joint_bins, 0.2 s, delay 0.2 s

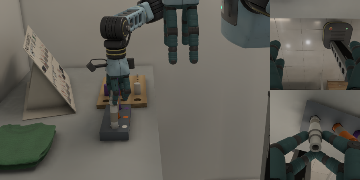R joints 67 12 -82 86 -112 91 -36, 445 14 128, 0 0 -100, 30 -95 0, 19, tips 18 -17 130, 19 18 131, -19 5 126, -19 -5 126. L joints 114 97 -82 132 -70 115 -51, 292 361 377, 0 0 -100, 0 -100 0, 112, tips 19 66 131, 19 -66 131, -19 -66 131, -19 66 131. Torso joints 791. Base. Camera 362 1048 560, 3 -93 -37, -100 -2 -4

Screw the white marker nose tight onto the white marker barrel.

122 119 136 118 120 133 212 9 128 128 128 128 128 128 128 128 128 128 128 128 128 128 128 128 128 128 128 255 128 128 128 128 128 128 128 128 128 128 128 128 128 128 128 128
